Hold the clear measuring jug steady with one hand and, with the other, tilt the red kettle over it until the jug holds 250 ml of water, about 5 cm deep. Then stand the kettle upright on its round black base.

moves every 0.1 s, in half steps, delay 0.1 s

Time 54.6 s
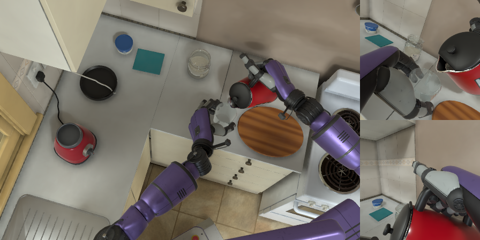C570 R585894444427563525491454588000t614668639i538574619m509577611r479578603l448586608e725868302 L572932411567560543554500416084t526474718i537364719m507364719r478368713l452366692e462875258

hold
hold
hold
hold
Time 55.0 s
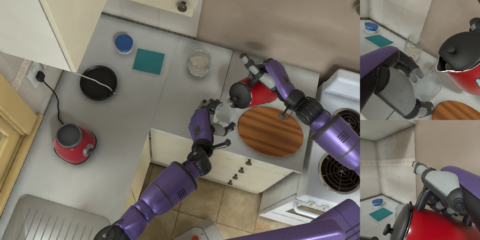C570 R585894444427563525491454588000t614668639i538574619m509577611r479578603l448586608e725868302 L572932411567560543554500416084t526474718i537364719m507364719r478368713l452366692e462875258

hold
hold
hold
hold
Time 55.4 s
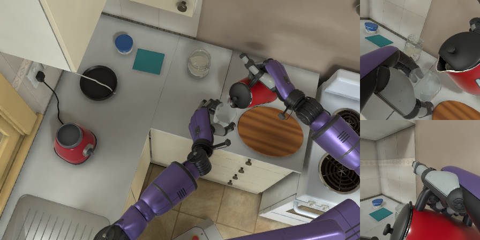C570 R585894444427563525491454588000t614668639i538574619m509577611r479578603l448586608e725868302 L572932411567560543554500416084t526474718i537364719m507364719r478368713l452366692e462875258

R499490491501500487500
R496488491503500483500
R492484488505498479500
R489482488507498478500
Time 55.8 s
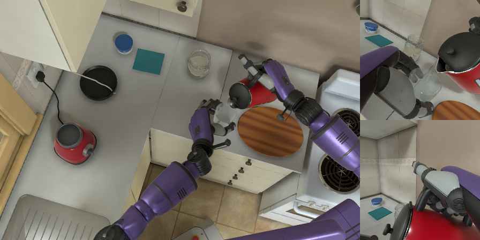C570 R585894443430566527488452587000t613668639i538574619m509577611r479578603l448586608e724870301 L572932411567560543554500416084t526474718i537364719m507364719r478368713l452366692e462875258

R489482488506498477500
R490486485506498477500
R488484486507498478500
R488484486507498478500
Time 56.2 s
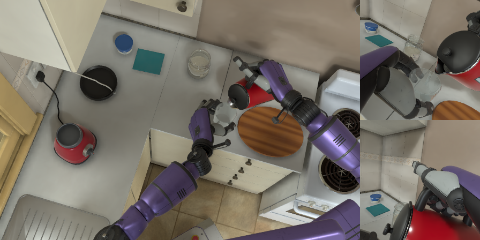C570 R583893442437571531482448583000t614668639i538574619m509577611r479578603l448586608e722872302 L572932411567560543554500416084t526474718i537364719m507364719r478368713l452366692e462875258

R493486490503498483500
hold
R501492494
R500492493499498491500
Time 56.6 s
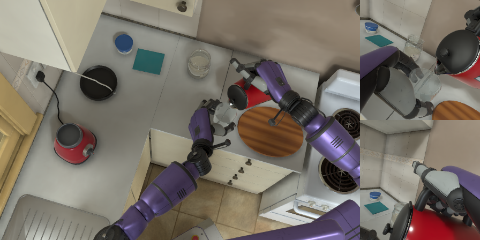C570 R582893441440573533480447582000t613668639i538574619m509577611r479578603l448586608e721872302 L572932411567560543554500416084t526474718i537364719m507364719r478368713l452366692e462875258

hold
R500490493499500488500
hold
R500488493
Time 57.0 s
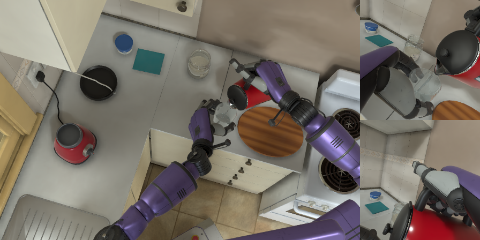C570 R582893441440573533479446582000t613668639i538574619m509577611r479578603l448586608e721873302 L572932411567560543554500416084t526474718i537364719m507364719r478368713l452366692e462875258

hold
R500490493499500488500
hold
hold
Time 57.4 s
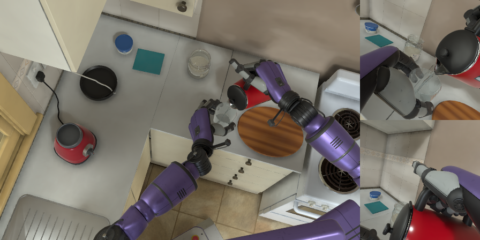C570 R581892441441574534479446581000t613668639i538574619m509577611r479578603l448586608e721873302 L572932411567560543554500416084t526474718i537364719m507364719r478368713l452366692e462875258

R501490494
R500490493500498490500
hold
R500490493499500488500
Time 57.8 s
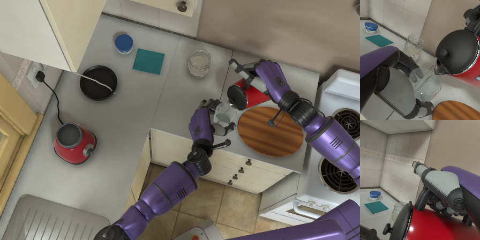C570 R581892441441574534478445581000t613668639i538574619m509577611r479578603l448586608e721873302 L572932411567560543554500416084t526474718i537364719m507364719r478368713l452366692e462875258

hold
hold
R500490493
hold
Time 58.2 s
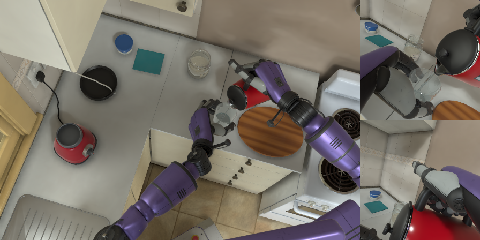C570 R581892441442574534478445581000t613668639i538574619m509577611r479578603l448586608e720873302 L572932411567560543554500416084t526474718i537364719m507364719r478368713l452366692e462875258

hold
R500490493499500488500
hold
hold
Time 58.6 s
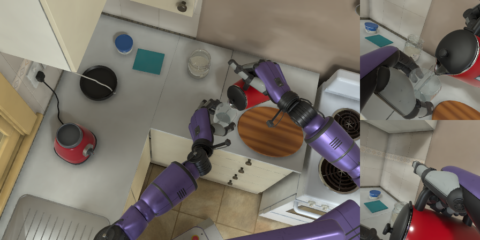C570 R581892441443574535478445581000t613668639i538574619m509577611r479578603l448586608e720873302 L572932411567560543554500416084t526474718i537364719m507364719r478368713l452366692e462875258

R498490494500498490500
hold
hold
hold
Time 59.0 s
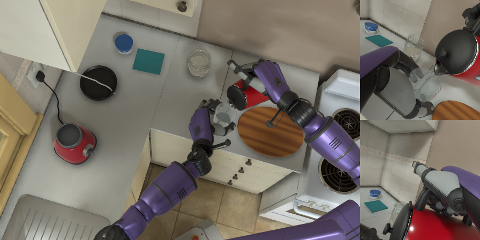C570 R581892441443574535477445580000t613668639i538574619m509577611r479578603l448586608e720873302 L572932411567560543554500416084t526474718i537364719m507364719r478368713l452366692e462875258

R500488493
R500488493499500488500
hold
R500490493
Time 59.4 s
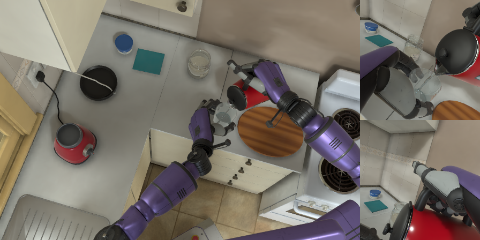C570 R581892440444575535476445580000t613668639i538574619m509577611r479578603l448586608e720873303 L572932411567560543554500416084t526474718i537364719m507364719r478368713l452366692e462875258

hold
R500490493500500490500
hold
hold
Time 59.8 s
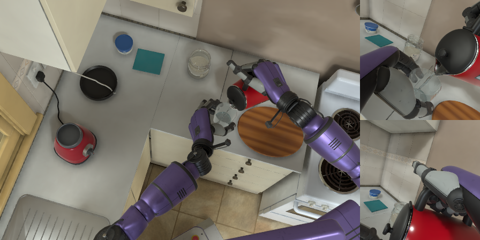C570 R580892440444575536476444580000t613668639i538574619m509577611r479578603l448586608e720874302 L572932411567560543554500416084t526474718i537364719m507364719r478368713l452366692e462875258

hold
R500492493
R498492494500500490500
hold
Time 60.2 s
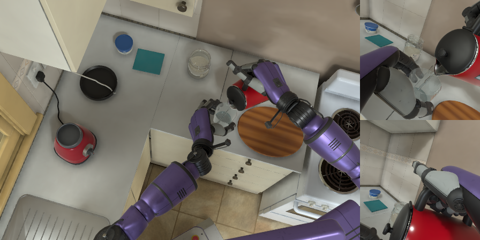C570 R580892440445575536476444579000t613668639i538574619m509577611r479578603l448586608e719874302 L572932411567560543554500416084t526474718i537364719m507364719r478368713l452366692e462875258

R505492497495500493500
R510494500492500498500
R514496503491500501500
R514498503491500504500
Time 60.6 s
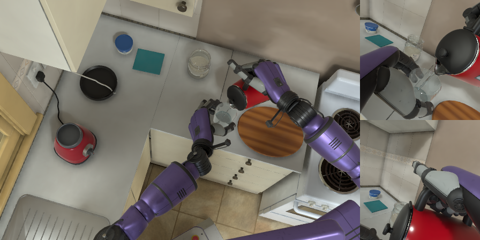C570 R581892441442574534478446581000t613668639i538574619m509577611r479578603l448586608e721873302 L572932411567560543554500416084t526474718i537364719m507364719r478368713l452366692e462875258

R513496501491502504500
R512496499491502501500
R508492497
Lt499490499i499506500m501504499r500502500
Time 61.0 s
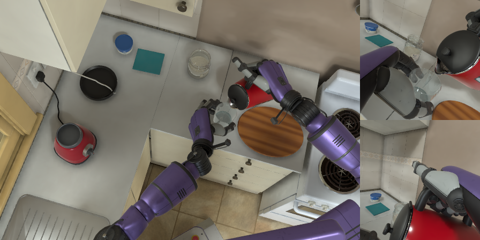C570 R583893442436571530483448584000t613668639i538574619m509577611r479578603l448586608e722871302 L572932411567560543554500416084t526474718i537364719m507364719r478368713l452366692e462875258

hold
R501492494499500491500
hold
hold
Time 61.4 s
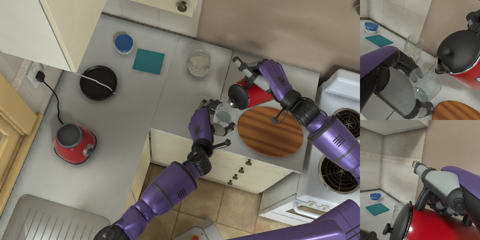C570 R583893442437571531483448584000t613668639i538574619m509577611r479578603l448586608e722871302 L572932411567560543554500416084t526474718i537364720m508364719r478368713l452366692e462875258

hold
R501490494
hold
hold
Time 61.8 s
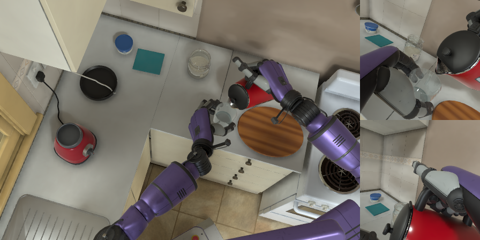C570 R583893442437571531483448584000t613668639i538574619m509577611r479578603l448586608e722871302 L572932411567560543554500416084t526474718i537364720m508364719r478368713l452366692e462875258

hold
hold
hold
hold
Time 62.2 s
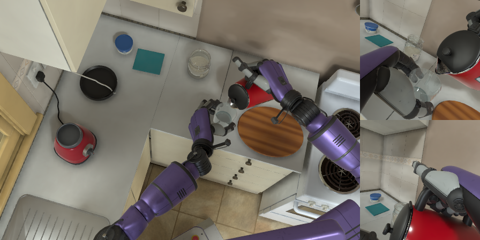C570 R583893442437571531483448584000t613668639i538574619m509577611r479578603l448586608e722871302 L572932411567560543554500416084t526474718i537364720m508364719r478368713l452366692e462875258

hold
hold
hold
hold
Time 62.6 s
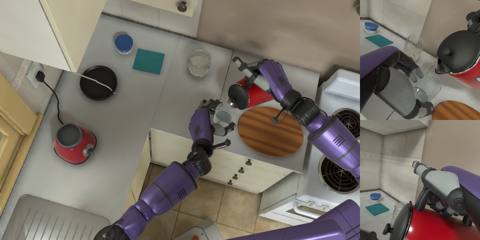C570 R583893442437571531483448584000t613668639i538574619m509577611r479578603l448586608e722871302 L572932411567560543554500416084t526474718i537364720m508364719r478368713l452366692e462875258

hold
hold
hold
R496488491503500486500
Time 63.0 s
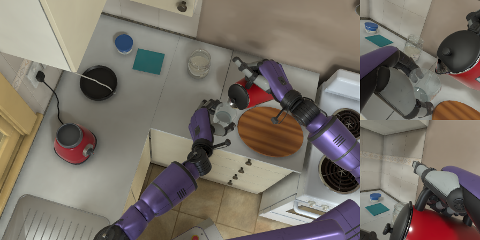C570 R583893442437571531483448584000t613668639i538574619m509577611r479578603l448586608e722871302 L572932411567560543554500416084t526474718i537364720m508364719r478368713l452366692e462875258

R490486485505498479500
R483484482507498475500
R486484483509498477500
R491488487505498482500
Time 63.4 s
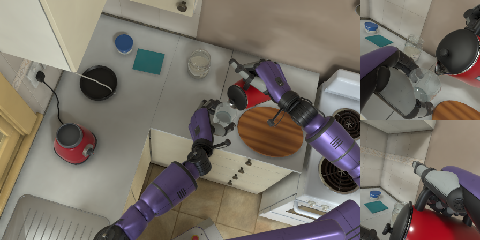C570 R581892440444575535477445580000t613668639i538574619m509577611r479578603l448586608e720873302 L572932411567560543554500416084t526474718i537365720m508364719r478368713l452366692e462875258

hold
R501492494
R501492494499498491500
hold
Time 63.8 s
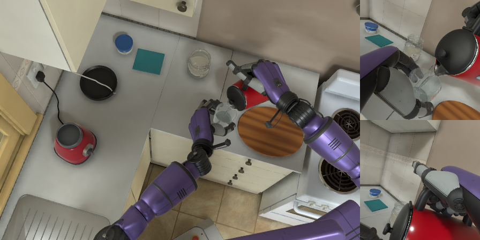C570 R580892440445576535475445580000t613668639i538574619m509577611r479578603l448586608e720873303 L572932411567560543554500416084t526474718i537365720m508364719r478368713l452366692e462875258

R500490493 Lt501490499
R500492493499500491500
hold
hold
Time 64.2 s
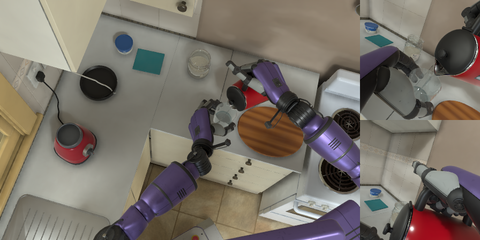C570 R580892440445576535475445580000t613668639i538574619m509577611r479578603l448586608e720873303 L572932411567560543554500416084t526474718i537365720m508364719r478368713l452366692e462875258

hold
hold
hold
hold
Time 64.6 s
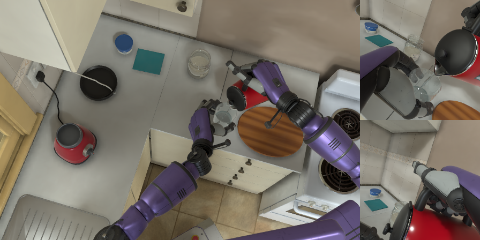C570 R580892440445576535475445580000t613668639i538574619m509577611r479578603l448586608e720873303 L572932411567560543554500416084t526474718i537365720m508364719r478368713l452366692e462875258

hold
hold
hold
hold
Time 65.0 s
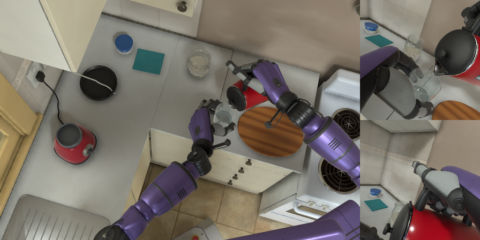C570 R580892440445576535475445580000t613668639i538574619m509577611r479578603l448586608e720873303 L572932411567560543554500416084t526474718i537365720m508364719r478368713l452366692e462875258

hold
hold
R503490493
hold
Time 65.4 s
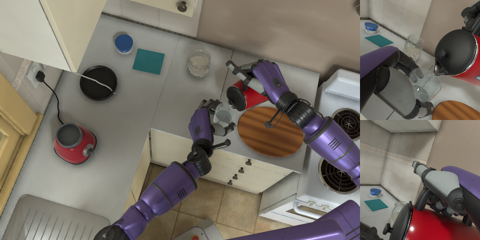C570 R580892440445576535475445580000t613668639i538574619m509577611r479578603l448586608e720873303 L572932411567560543554500416084t526474718i537365720m508364719r478368713l452366692e462875258

hold
hold
hold
hold
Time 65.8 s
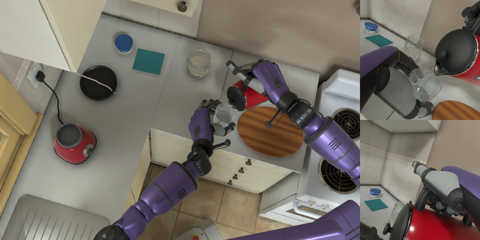C570 R580892440445576535475445580000t613668639i538574619m509577611r479578603l448586608e720873303 L572932411567560543554500416084t526474718i537365720m508364719r478368713l452366692e462875258

hold
R501490494500500490500
hold
hold
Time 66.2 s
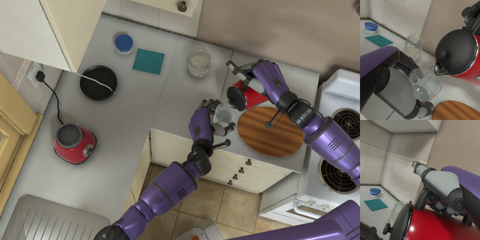C570 R580892440446576536475444579000t613668639i538574619m509577611r479578603l448586608e720873303 L572932411567560543554500416084t526474718i537365720m508364719r478368713l452366692e462875258

hold
hold
R500492493
R501492494
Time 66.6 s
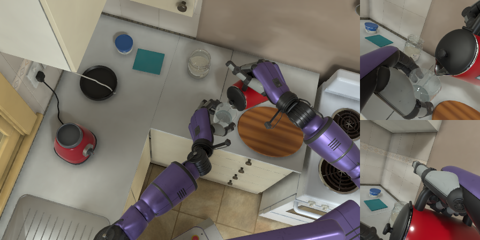C570 R580892440446576536475444579000t613668639i538574619m509577611r479578603l448586608e720873303 L572932411567560543554500416084t526474718i537365720m508364719r478368713l452366692e462875258

R508494497496500498500
R514496503491502504500
R522502507485502510500
R524504510481502515500
